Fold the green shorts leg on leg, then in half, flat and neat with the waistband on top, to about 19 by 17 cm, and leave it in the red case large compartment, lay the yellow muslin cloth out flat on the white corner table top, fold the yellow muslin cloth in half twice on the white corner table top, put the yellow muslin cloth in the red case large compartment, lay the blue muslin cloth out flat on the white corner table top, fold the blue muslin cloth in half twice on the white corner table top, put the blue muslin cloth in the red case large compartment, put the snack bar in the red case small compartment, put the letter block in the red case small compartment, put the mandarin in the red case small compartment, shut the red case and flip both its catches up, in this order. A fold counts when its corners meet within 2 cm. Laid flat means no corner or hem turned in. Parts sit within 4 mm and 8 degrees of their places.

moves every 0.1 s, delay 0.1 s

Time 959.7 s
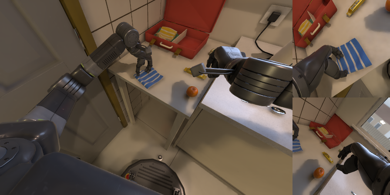C556 R554576332508591542518458589020t515529624i523564625m506565625r490540566l479539560e620551262 L491614371483597482432475431050t515486624i524421626m506421625r490460566l478461560e425586318 E519550

L506498505
L506499505
L505499504
L504499503
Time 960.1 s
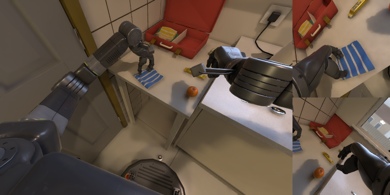C556 R554576332508591542518458589020t515529624i523564625m506565625r490540566l479539560e620551262 L493614374483597482432475431050t515486624i524421626m506421625r490460566l478461560e428585320 E519550

L503499503
L502499502
hold
L500498499
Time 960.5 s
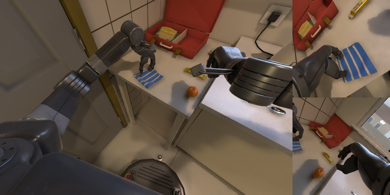C556 R554576332508591542518458589020t515529624i523564625m506565625r490540566l479539560e620551262 L494614375483597482432475431050t515486624i524421626m506421625r490460566l478461560e429585320 E519550

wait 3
L500500499
L500501499
L500501500
L501501500
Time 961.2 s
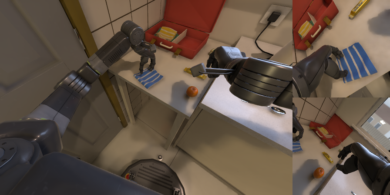C556 R554576332508591542518458589020t515529624i523564625m506565625r490540566l479539560e620551262 L495614375483597482432475431050t515486624i524421626m506421625r490460566l478461560e429585320 E519550

L502500500
L502499500
L502499501
L502499502
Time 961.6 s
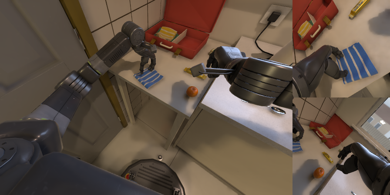C556 R554576332508591542518458589020t515529624i523564625m506565625r490540566l479539560e620551262 L495614375483597482432475431050t515486624i524421626m506421625r490460566l478461560e430585320 E519550

L503499502
L503498502
L502499501
L502499501
